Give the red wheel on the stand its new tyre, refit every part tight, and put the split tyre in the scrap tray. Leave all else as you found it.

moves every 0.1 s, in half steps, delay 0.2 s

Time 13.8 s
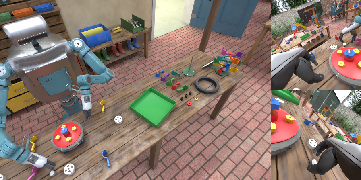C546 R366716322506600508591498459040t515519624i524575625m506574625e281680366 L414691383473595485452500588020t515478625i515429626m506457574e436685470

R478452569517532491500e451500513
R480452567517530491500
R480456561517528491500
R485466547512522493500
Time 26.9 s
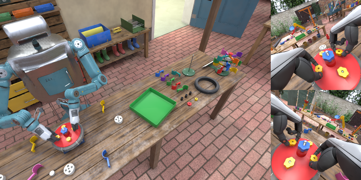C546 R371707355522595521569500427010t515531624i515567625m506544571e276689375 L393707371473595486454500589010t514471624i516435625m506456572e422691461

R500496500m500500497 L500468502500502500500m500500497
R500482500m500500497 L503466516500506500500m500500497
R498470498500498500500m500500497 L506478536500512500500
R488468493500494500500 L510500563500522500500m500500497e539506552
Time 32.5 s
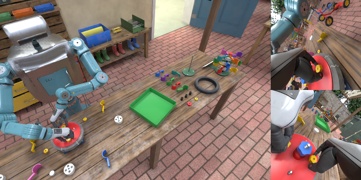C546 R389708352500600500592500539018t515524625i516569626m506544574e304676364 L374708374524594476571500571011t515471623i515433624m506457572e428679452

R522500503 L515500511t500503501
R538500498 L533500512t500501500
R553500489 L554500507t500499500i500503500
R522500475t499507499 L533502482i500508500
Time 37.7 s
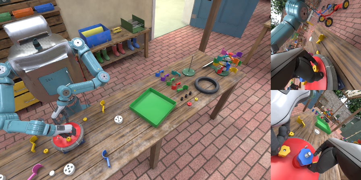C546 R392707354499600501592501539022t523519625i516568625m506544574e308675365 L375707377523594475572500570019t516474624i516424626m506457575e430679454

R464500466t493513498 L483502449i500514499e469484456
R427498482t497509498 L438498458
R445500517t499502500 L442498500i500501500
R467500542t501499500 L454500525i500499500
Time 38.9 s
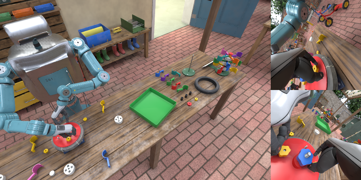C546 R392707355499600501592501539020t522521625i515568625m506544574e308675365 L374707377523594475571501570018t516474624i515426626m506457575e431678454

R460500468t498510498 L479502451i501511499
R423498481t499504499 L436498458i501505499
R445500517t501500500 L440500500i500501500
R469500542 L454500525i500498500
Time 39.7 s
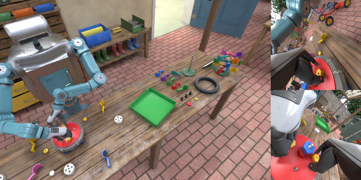C546 R382707354500600500592500539018t515525624i515572625m506544574e297678365 L366707373524594476571500571023t515482625i515431625m506457575e423678448

R555498483i499500500 L558500502t500499500
R533500456 L544500475t499501500
R543500455t494501500 L559502478i499505500
R530500462t488500500i500501500 L545504481t499501500
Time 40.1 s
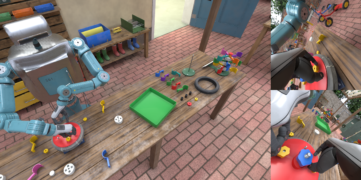C546 R392707355499600501592500539017t524524624i515568625m506544574e308676365 L375707377523594475571501570018t516474624i516426626m506457575e431678454

R484498461t478504500 L496504468i501510499e486488473
R458500471t475505500i500496500 L458502471t499496500i501498499
R462500496t477502501e456506491 L456502499
R482500525 L475500519i500494500
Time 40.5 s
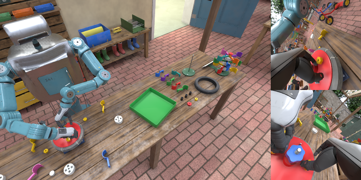C546 R393707350499600500592501538024t530518625i515569625m506544574e308674364 L379707372524594476571500571017t515475624i515430625m506457575e430676451

R493498520i500496500 L489498515t500497500
Rt500504500i500498500 Lt500496500
Rt500509498i501494498m500500498
Rt501515497i502488496m500500497 Lt500498499i500503500m500500499
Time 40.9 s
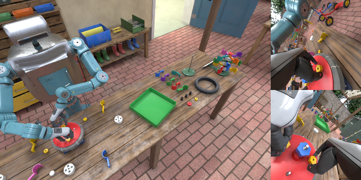C546 R390707352500600500592500539020t515519625i515565625m506544574e304675364 L374707374524594476571500571016t515471624i515423625m506457575e429677451

Rt501514497i502486496m500500497 Lt501493498i501508499m500500497
Rt501512497i502486496m500500497 L498500498t501488496i501513498
Rm500500497 Lt502486496i502513498m500500497
Rm500500497 Lt502485496i501510498m500500497
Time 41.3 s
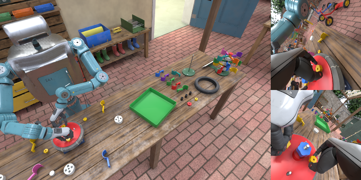C546 R390707352500600500592500539012t516527624i515563625m506544571e304675364 L374707374524594476571500571012t515470624i516428625m506457573e429677451

R498498500m500500497 Li501510498m500500497
R498486498m500500497 Lm500500497
R498472498 Li501509498m500500497
R494462492500504498500i503485495m500500497 Lm500500497
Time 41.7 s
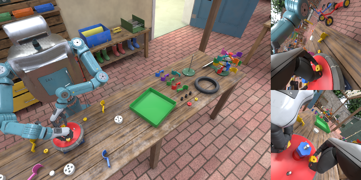C546 R390707352500600500592500539011t516527623i515563625m507544567e304675364 L374707374524594476571500571009t515469624i516432624m506457569e429677451

R487466483500510500500i502489497 Lm500500497
R478486469500518500500t500504499i500496499m500501498
R471504456500524500500t499491504i498511505m500500507 Lt502485495m500499498
R476510464500518500500t499495503i499507504m500499511 L496498498
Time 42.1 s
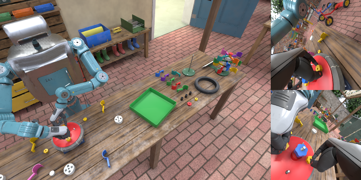C546 R388700350500600500594500535000t516537621i518550621m507544564e302673362 L374707374524594476571500571009t515469624i516433624m506457565e429677451

R491506485500508500500t499499503i499504503
Rt500505501i500497501
Rt500506500i500496500
Rt500506500i501494500 L500500500500500500500
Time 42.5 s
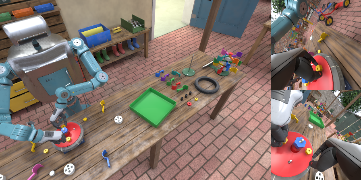C546 R384702344500600500597500525002t515533624i516557626m507543574e299674362 L374707374524594476571500571010t515468624i516432624m506456564e429677451

Rt500506500
hold
Rt500503499i500497499
Rt500509497i501490497m500500498
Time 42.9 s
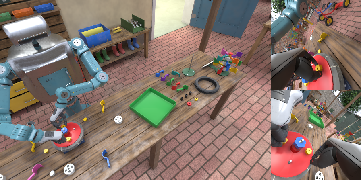C546 R384702344500600500597500525000t515539625i517552626m507543575e299674362 L374707374525594476571499571009t515468624i516432625m506456564e429677451

Rt501514494i502485494m500500497
R502500502500498500500t501510496i502489496 L498490500
R506500508500494500500t500497499i500504500m499500500 L498476500
R509500515500492500500t500484500i499518501m500500502 L500468506500496500500
R509500517500490500500t500481500i498524501 L503472518500488500500
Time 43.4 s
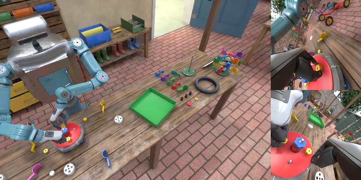C546 R385702345500600500596500527000t515540624i517551625m506543572e299674362 L374705374525594476571499571009t515468623i516431625m506456564e429676451

R509500517500490500500i499517500 L508488535500480500500
R511500517500490500500t500493500i499507499 L511504549500472500500t502488497i501511497m500499499
R511500517500490500500 L513516557500468500500
R511500517500490500500 L512520561500466500500
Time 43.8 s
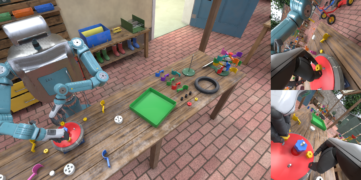C546 R386702348500600500595500533020t515523624i515572626m507543574e302674362 L375701379527594479563500578009t515467623i516431625m506455564e430678453

R509500515500492500500 L512522561500464500500
R509500515500492500500t500501500i500499500 L512522561500464500500
R507500510500494500500 L512524561500464498500
L512528559500466498500
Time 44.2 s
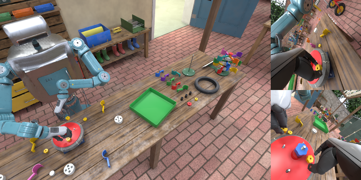C546 R389702352500600500592500540021t515522624i515572625m507543574e304674363 L378706394531594487538501592009t516467624i516431625m506455563e430684460

R500508500 L511540549500472500500
R500518500 L508554537500478500500
R500526500 L505564522502486500500
R500526500t500499500 L502566508
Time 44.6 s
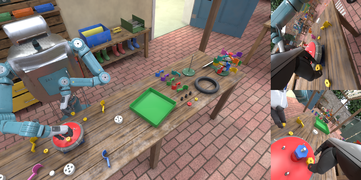C546 R389703352500600500591500541020t515522624i515571625m507543574e305674363 L380713404533594493520501598009t516467624i516431625m506455563e428691468

R500520500t500501500i500498500 L502560502e503508522
R500510500t501506499i501493499m500500499 L500548500
Rt500501500i500499500m499500500 L500534498
Rt500506499i500494499m500500499 L500524500t500488496
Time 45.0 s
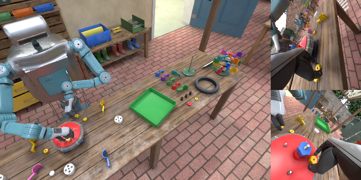C546 R389707352500600500591500541019t515523624i515570625m507543574e304676364 L381726406533594495515500599009t516467624i516431625m506455563e428694473

Rt500511498i501490498m500500497 L500514500t500494498i500505499
Rt500499501i500502501m500500501 L500508500t501500500i500499500
Rt500497501 Lt501501500
Rt500496501i500505501 Lt501501500i501498500
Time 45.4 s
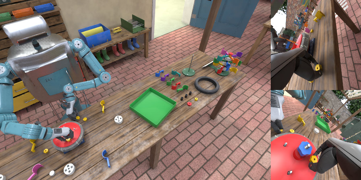C546 R389708352500600500591500541012t515527624i516565625m507543572e304676364 L381730406533594495516500599010t515467624i515431625m506455563e428694474

Rt500498500 Lt500502500i500498500
Ri499500500 Lt500503500i500497500
Lt500510500i500495500m500501505
Rt500501500 Lt500510500m500501506
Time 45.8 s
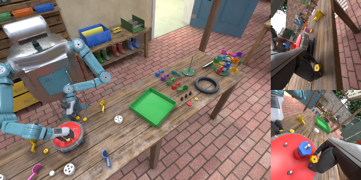C546 R389708352500600500591500541018t515524624i516570626m506543574e304676364 L381730406533594495516500599013t515470624i516428625m506455563e428694475

R498500498 Li500499500m500500506
R489500491 Li499502501m500500506
R477500479 Lm500501505
R474500460 Lt500501500m500501504
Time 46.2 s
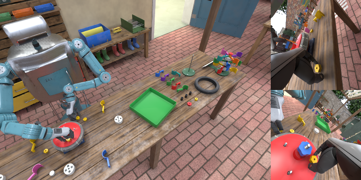C546 R389708352500600500591500541017t515524624i515569626m506543574e303676364 L381730406533594495516500599025t515479624i516424625m506455569e428694475

R489502455i501495499
R535502486i502489498
R564500530500498500500i502490498
R539500550i500498500
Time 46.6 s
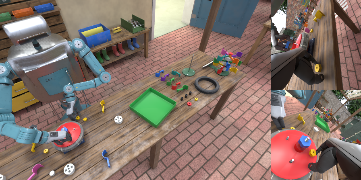C546 R387708345500600500592500540018t515525624i515572626m506543574e305674363 L381730406533594495516500599024t515480624i515426626m506457574e428694475

R499500552500500500500i499501500
R496500558
R504500558t509506500i500501500
R484500525t510514499
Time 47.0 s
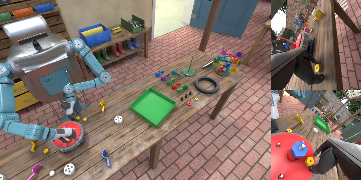C546 R392708355500600500591501541028t508513625i515569625m506543574e307676365 L380730405533594495516500599024t515480624i515426626m506457574e428694474

R463500484t505515498
R472500460t502506499
R496500464t499500500
R495500476t498497501
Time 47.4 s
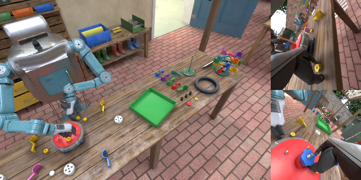C546 R388708356500600500591500541014t518527624i515569625m506543574e303677365 L381730406533594495516500599024t515480624i515426626m506457574e428694475

R475500490t498497501
R452500505
R461502520t499499500
R516504531i500491499
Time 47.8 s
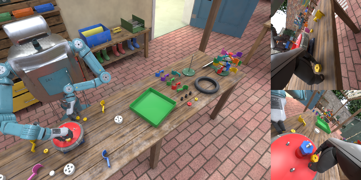C546 R386707352501600500591499541019t516525625i515575626m506543574e299677364 L381730406533594495516500599024t515480624i515426626m506457574e428694475

R566500530
R562500500i500499500
R538498466
R539498458
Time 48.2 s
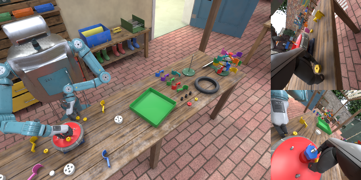C546 R391708358500600500591500541016t515525624i515569625m506543574e306677365 L381730406533594495516500599024t515480624i515426626m506457574e428694475

R536500460t493502500
R489500457t486510499 L504502498500500500500
R444500469t488518498
R440500504
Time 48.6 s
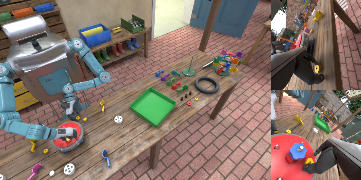C546 R396708350499600501591500541028t520513626i515569625m506543574e311673364 L381730406533594495516500599024t515480624i515426626m506457574e428694475

R460498536t500502500
R459502542t502498501
R460502534i501492499
R514502533i500491499
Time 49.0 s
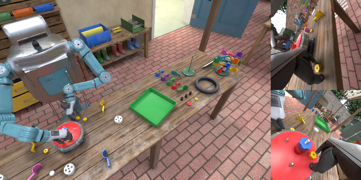C546 R386707352500600500591500541018t513526624i514576626m506543574e299677364 L381730406533594495516500599024t515480624i515426626m506457574e428694475

R566500530
R564500498i500499500
R538498464i500501500
R539498458
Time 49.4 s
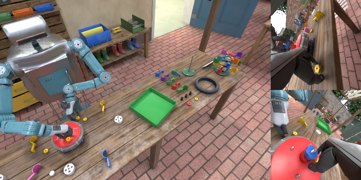C546 R392708357499600501591500541017t517523625i515568625m506543574e306677365 L381730406533594495516500599024t515480624i515426626m506457574e428694475

R538500464t494506499i500501500
R490500467t495514498
R436500472t500511498
R434500502t500503499e432514490 L496498500
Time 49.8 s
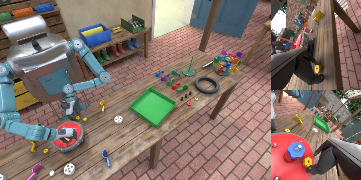C546 R397707350500600501591500541020t514521625i515569625m506543574e311673364 L381730406533594495516500599024t515480624i515426626m506457574e428694475

R460502534t501499500
R459502542t501497501
R456502529i502491499
R499502522i501490499
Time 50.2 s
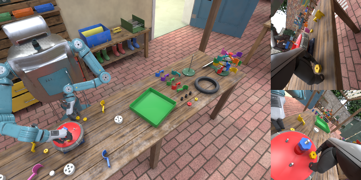C546 R386707352500600500591500541019t514526624i514576626m506543574e299677364 L381730406533594495516500599024t515480624i515426626m506457574e428695475

R545502517t500504500i500496500
R548500495t500506500i499496500
R528498476i499496500
R509500479t500505500i500495500
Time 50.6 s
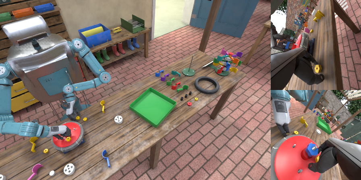C546 R387707356500600500591500541014t515526625i516567625m506543574e302677364 L381730406533594495516500599024t515480624i515426626m506457574e428695474

Rt500500499i500495500
Rt500506498i501496499
Rt499512497i501491497m500500497
R500496498t500519495i502486495
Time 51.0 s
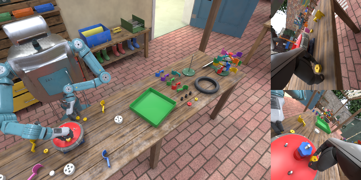C546 R389707353500600500591500541011t516527625i515564626m506543574e304676364 L381730406534594495516500599024t515480624i515426626m506457574e428695474

R500482498m500500497
R500468494500502500500t499517495m500500497
R495464488500506500500i502486495m500500497
R485474479500512500500m500500497
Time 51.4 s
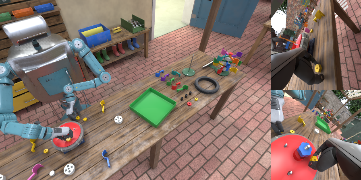C546 R389705353500600500591500541009t516530624i515563625m506543571e305674363 L381730406534594495516500599024t515480624i515426626m506457574e428695474

R474492464500520500500
R467510452500528500500m500500497
R461520444500534500500
R459522441500534500500t502516495m500500497
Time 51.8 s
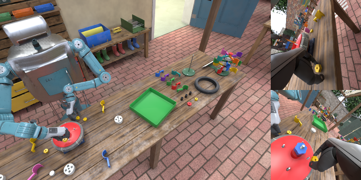C546 R386701347500600500595500531009t515530624i515564625m506543568e300674362 L381730406534594495516500599024t515480624i515426626m506457574e428695474

R460522439500534500500
R462522440498536500500m500501498
R461530442498534500500
R465536448500530500500
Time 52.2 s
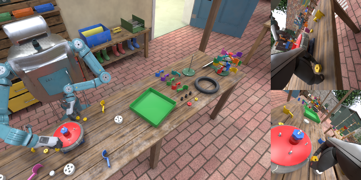C546 R377706334500600501600500506009t515530624i515564625m507544565e291675362 L381730406534594495516500599024t515480624i515426626m506457574e428695474

R472550460500522500500
R483558475498514500500
R493566490498508500500
R498564498
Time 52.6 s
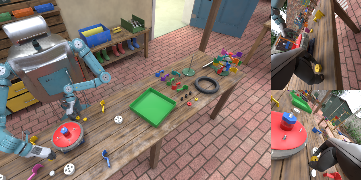C546 R371715324500600500599500486009t515530624i515564625m507544564e287678364 L381730406534594495516500599024t515480624i515426626m506457574e428695474

R500552500500500500500
R500538500
R500526500
R500518500t501510497i502490497m500500499
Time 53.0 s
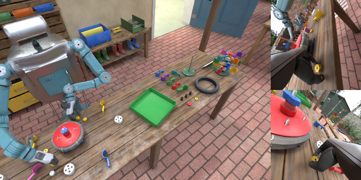C546 R370727323500600500599500484009t515530624i515564625m507544564e288682367 L381730406534594495516500599024t515480624i515426626m506457574e428695474

R500510500t500502500i500498500m500500499
Rt500499500i500501500m500500501
Rt500499500i500501500m500500501
Rt500498500i500501500
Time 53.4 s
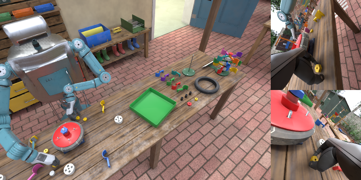C546 R370730323500600500599500484011t515529624i515565625m507544563e288682367 L381730406534594495516500599024t515480624i515426626m506457574e428695474

Rt500498500i500502500
Rt500492500i500507500m500500502
R500500500t500492500i500507500m500499506
Rm500499507
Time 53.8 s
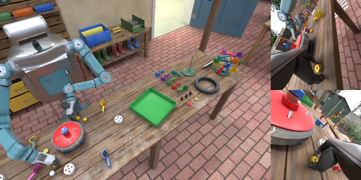C546 R370730323500600500599500484014t515527625i515568625m507544564e288682367 L381730406534594495516500599024t515480624i515426626m506457574e428695474

Rm500500506
Ri500501500m500500504
R500488500m500500503 L500486500
R500472500 L500466500
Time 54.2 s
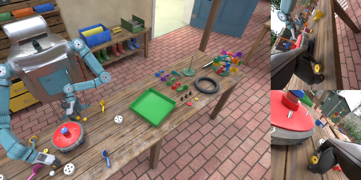C546 R370730323500600500599500484024t515520624i515574625m507544572e288682367 L381730406534594495516500599024t515480624i515426626m506457574e428695474

R490458505 L500442500
R473452512 L500422500
R455444521 L498412494e503476456
R440436528 L499412486500500502500t500501501i500499500e499470450
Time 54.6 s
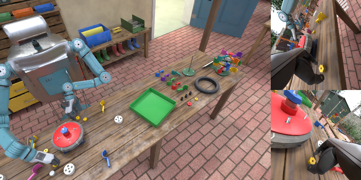C546 R369724324500600500599500484024t515519624i515574625m507543574e285680366 L381721406533594495516500599024t515480624i515426626m506457574e428693471

R432432532 L502416466502500508500t500505501i500496500e495468446
R430432532 L504424442503500514500t500504500e504454438
R432434532 L505438420503500518500e518430435
R436436530 L504448406503500520500e513432443
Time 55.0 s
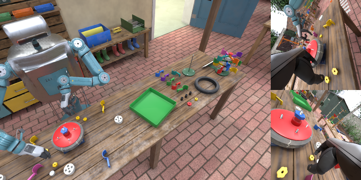C546 R356710330500600499599499484025t515519624i515574625m507543574e269676366 L381703401529595495516500599028t515483625i515423626m506456574e428685459

R446446525 L504454400503500522500e497450452
R461462518 L504456398503500524500
R477480511 L506462400503500524500
R492492504 L506470404503500522500
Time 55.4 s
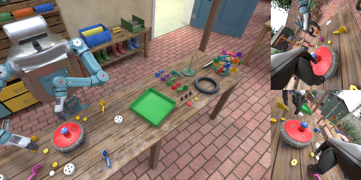C546 R344698336500600499599499484025t515519624i515574625m507543574e257669368 L381692381515599498516500599030t515484624i515422626m506456574e428673448

L504500426501500516500
L503538458499500510500
L503556484
L502552496t500498500i500502500
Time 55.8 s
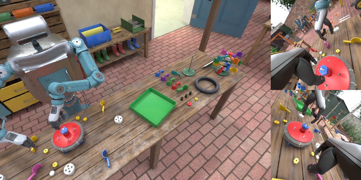C546 R342696337500600500599500484025t515519624i515574625m507543574e256668368 L381689364501600501516499599030t515484624i515422626m506456574e423670442

L500538498t500496500i500504499
L500530500t500499500i500501500
L500518500t500499500i500501500
hold
